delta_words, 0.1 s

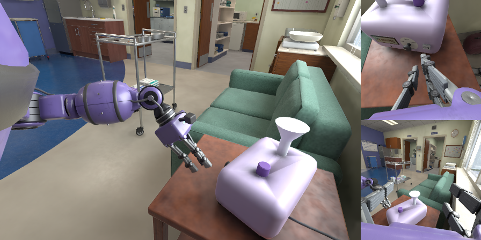R 353 64 177, -3 7 100, 99 15 2, 128. L 75 407 455, 61 75 -26, -39 0 -92, 14. Camera 486, 2 49 87, 100 -3 0

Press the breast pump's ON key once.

R right 0 L left 17 up 33 away 19 tipaway 0 open 40
